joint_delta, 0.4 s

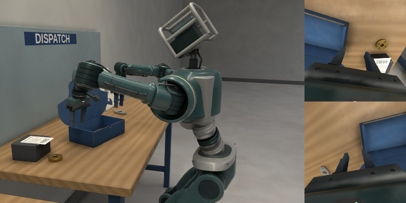R joints 94 34 -84 98 -90 95 -111, 482 -128 146, 8 0 -100, 10 100 1, 40. L joints 115 41 -116 97 -79 74 -132, 507 204 132, 13 0 -99, 7 100 1, 58. Torso joints 316. Base. Camera -275 1167 515, 38 -90 -23, -92 -40 2

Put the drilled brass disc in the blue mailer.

R507607516460526535320500 L504639449545407446502534 B500500500
